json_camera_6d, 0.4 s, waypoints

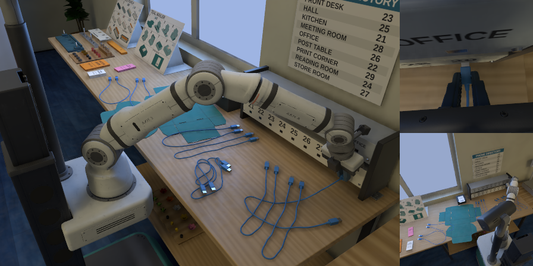R 448 131 1034, 35 64 69, 54 46 -70, 14. Base. Camera 745, 0 -84 -55
{"arm": {"position": [0.448, 0.131, 1.034], "rotation": [0.764, -0.618, 0.184, 0.543, 0.462, -0.701], "gripper": 0.014}, "base": [0.000, 0.000, 0.000]}

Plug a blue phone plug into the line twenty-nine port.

{"arm": {"position": [0.464, 0.130, 1.044], "rotation": [0.751, -0.640, 0.162, 0.544, 0.459, -0.702], "gripper": 0.000}, "base": [0.000, 0.000, 0.000]}
